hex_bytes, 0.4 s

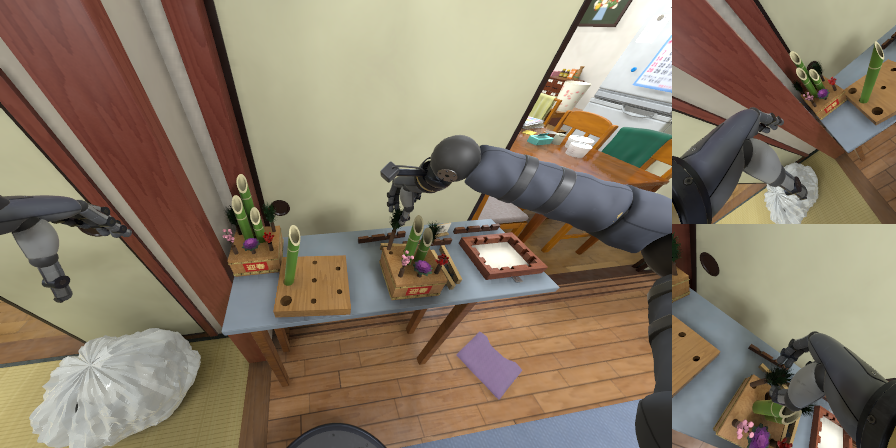R 162 360 442, 0 100 -1, -17 1 99, 37, tips 15 19 124, 24 70 125, 7 72 125, -10 41 58, -22 41 53. L -361 268 217, 0 100 0, 5 0 -100, 96, tips 15 12 123, 21 -106 124, 4 -106 125, -13 -107 122, -28 -104 102. Camera 599, 1 67 74, 100 -1 0

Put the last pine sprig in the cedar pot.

7A38208AE7EA7FD7FDC5E8008008008008008008008008008008008008008008007FA7F6804800800800000800800800800800800800800800800800800800800800
